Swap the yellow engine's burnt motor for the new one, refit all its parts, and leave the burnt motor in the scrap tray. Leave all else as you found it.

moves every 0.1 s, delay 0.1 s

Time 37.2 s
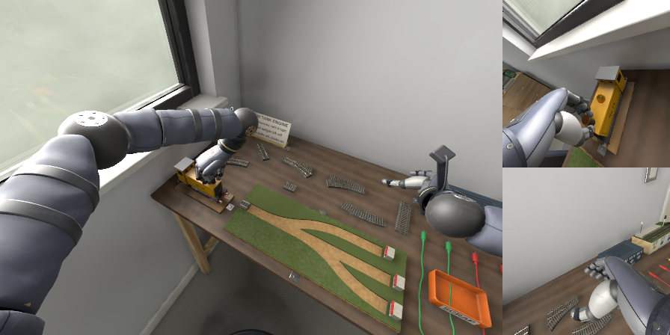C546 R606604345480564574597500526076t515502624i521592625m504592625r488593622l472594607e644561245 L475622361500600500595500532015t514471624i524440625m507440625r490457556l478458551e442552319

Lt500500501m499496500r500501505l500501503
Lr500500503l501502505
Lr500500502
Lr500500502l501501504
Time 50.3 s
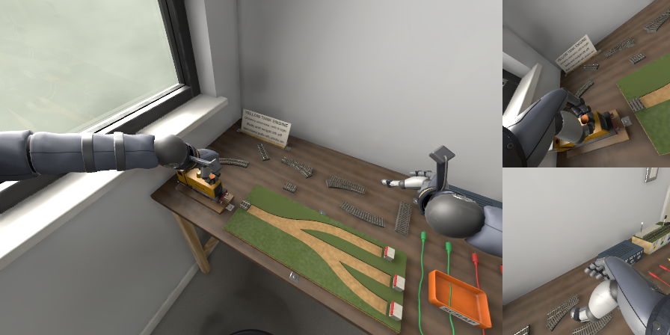C546 R606604345480564574597500526076t515502624i521592625m504592625r488593622l472594607e644561245 L475623360500600500468500405006t516465624i524444626m505444625r490459557l478458552e399548301

L500501500500447501500
L500500500500446500500t499486495m501508496r500498499e539507522
L499500499500446500500
L499500499499446501500e544512518
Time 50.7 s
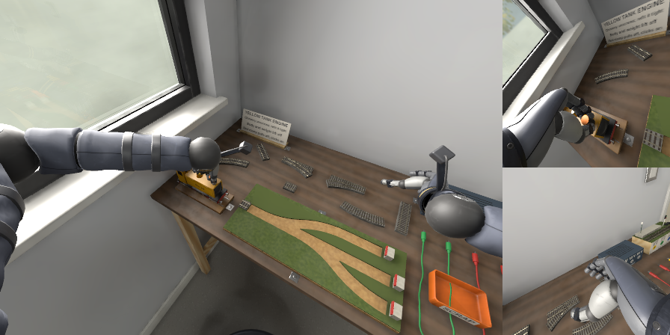C546 R606604345480564574597500526076t515502624i521592625m504592625r488593622l472594607e644561245 L475622360501600500544500410006t515466624i524445625m505444625r490458556l478458551e412552310

L500501499499446500500e543509515
L500501499499446500500e543495513
L500500499499446501500e541487510
L500500499500446501500e537496507
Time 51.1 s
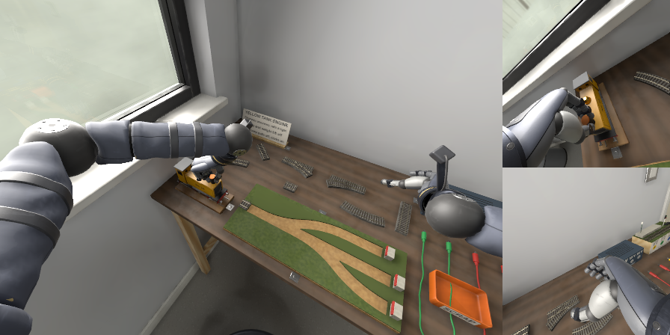C546 R606604345480564574597500526076t515502624i521592625m504592625r488593622l472594607e644561245 L475622360501600500596499472007t515467624i524446625m506444625r490457556l478458551e431553317

L500499499500457500500e523500503
L500497499500479500500
L500496500e505494500
Lt499487496i498507497m499507497
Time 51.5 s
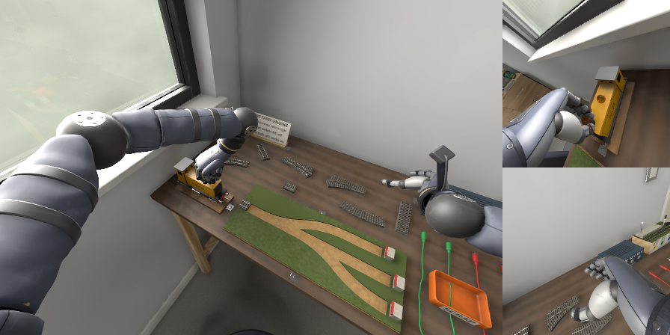C546 R606604345480564574597500526076t515502624i521592625m504592625r488593622l472594607e644561245 L475622360500600500595501532007t515467624i524445625m507444625r490457556l478458551e442552319

hold
hold
Lt500487496
hold
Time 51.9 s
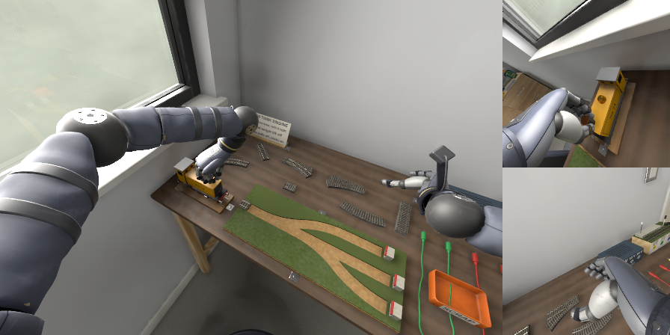C546 R606604345480564574597500526076t515502624i521592625m504592625r488593622l472594607e644561245 L475621360500600500595500532007t514467624i524446625m506444626r490457556l478458551e442551319

L500499499
L503493499500501500500
L507486500500504500500e505487500
L515492500500510500500e512485500
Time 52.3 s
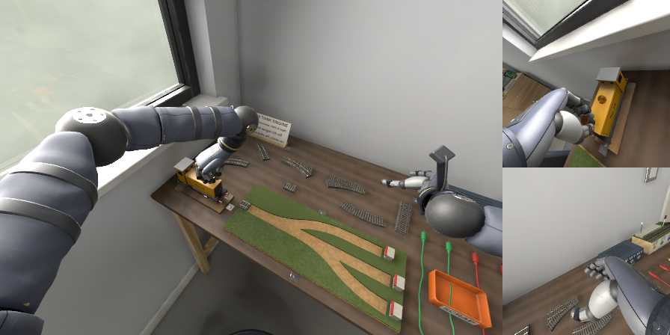C546 R606604345480564574597500526076t515502624i521592625m504592625r488593622l472594607e644561245 L475620360500600500595500531007t514467624i524446625m506444626r490457556l478458551e443550319

L523503501500515500500t502486496i498508497m500508496e517494500
L528509501500518500500e521501501
L529511501500518500500
L529512500500518500500t501485495
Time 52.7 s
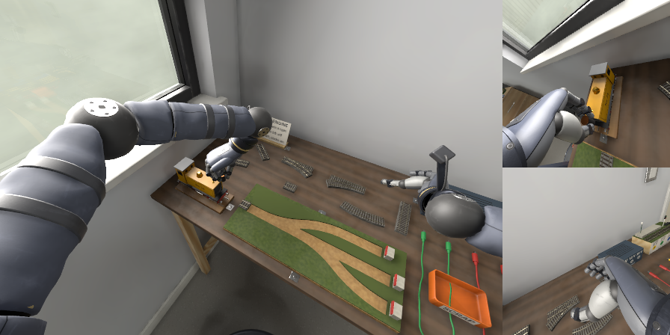C546 R606604345480564574597500526076t515502624i521592625m504592625r488593622l472594607e644561245 L484620361500600500599500511007t514467624i524446625m506444625r490457556l478458551e449547319

L529512500500519499500
L528512500500519499500e512515500
L528511500501519500500e511523499
L529512500501518500500e512523498
